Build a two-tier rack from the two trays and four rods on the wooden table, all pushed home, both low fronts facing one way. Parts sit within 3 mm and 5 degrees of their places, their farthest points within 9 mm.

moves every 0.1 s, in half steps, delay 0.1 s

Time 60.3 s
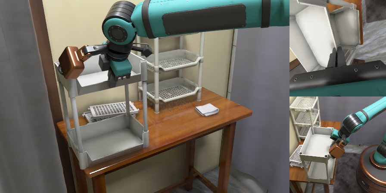C525 R473579444476587544542550424002

R503508500
hold
R503502500
hold
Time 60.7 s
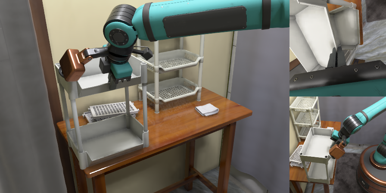C525 R473581444476586544542550424002

hold
hold
hold
R503498500500500500526
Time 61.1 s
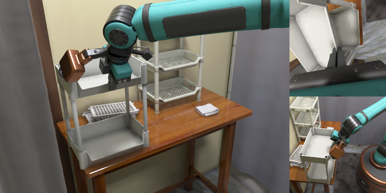C525 R473581444476587544542550424003

hold
hold
hold
R504494498
R506484492
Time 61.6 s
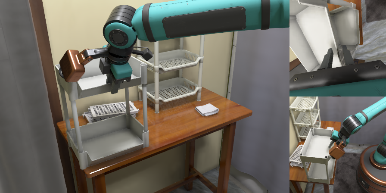C525 R473581444476587544542550424028

R511468485
R513450475497500498500
R512436474492500497500
R501438486486500492500
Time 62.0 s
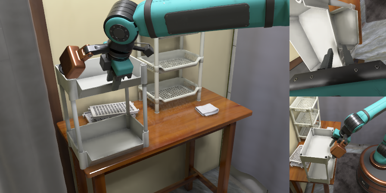C525 R474575441477587543542549424028

R490450503478500489500
R478470524472500484500
R471486540467500484500
R466506557467500481500
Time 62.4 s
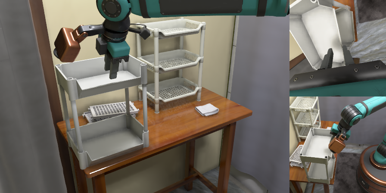C525 R472568442483594531545535418028

R464526570467500481472
R466552581467500481500
R470568582467500484500
R479566566475500487500
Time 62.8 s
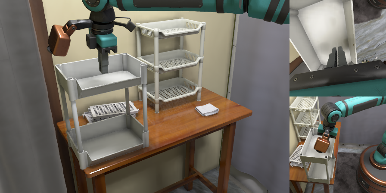C525 R464575457496600508548509413000

R490556545484500491500
R498546520
R503544507
R503546500
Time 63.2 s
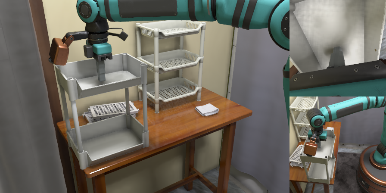C525 R462584463500600501549501413000

R501554498
R499570502498500499500
R500568500
R500568500
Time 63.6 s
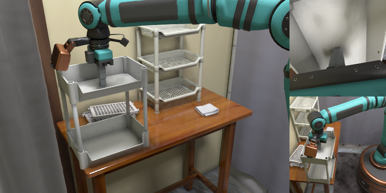C525 R463588463499600501549501413000

hold
hold
R496560499
R494568501
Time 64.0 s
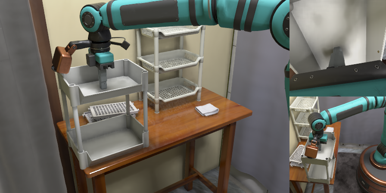C525 R463590463498600500549501413000

R494570501
hold
hold
hold
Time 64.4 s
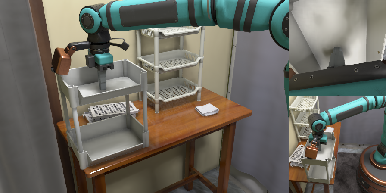C525 R462590463499600501549501413000

R497556500
R499546502
R500528500
R503506500
R508480499502500504500
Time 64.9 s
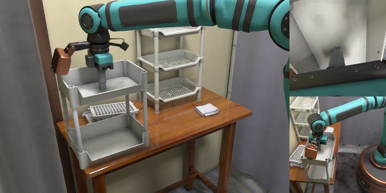C525 R462590463500600500549500413000

R520452497505500511500
R540424497510500520500
R557408497514500528500
R569406500517500535500
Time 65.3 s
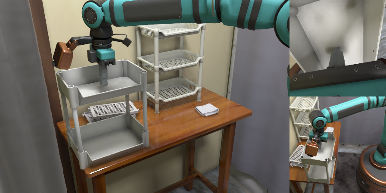C525 R466582463492600503548507413000

R574406504519500536500
R575410505520500534500
R570420506520502530540
R554440504515502523540
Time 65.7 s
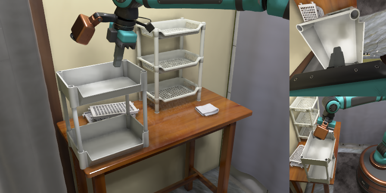C525 R479567464471595514545526415001

R538458503511502515540
R520478502507500507536
hold
R503496500
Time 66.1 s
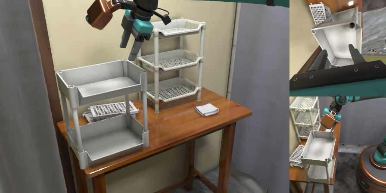C525 R485560465463591520541536416070

hold
hold
hold
hold
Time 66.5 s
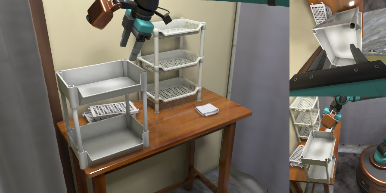C525 R485560465463591521542536416070

hold
hold
hold
hold
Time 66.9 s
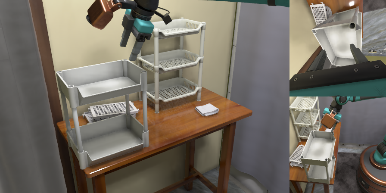C525 R485560465463591521542536416070

hold
hold
hold
hold
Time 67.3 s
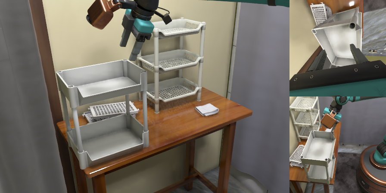C525 R485560465463591521542536416070

done
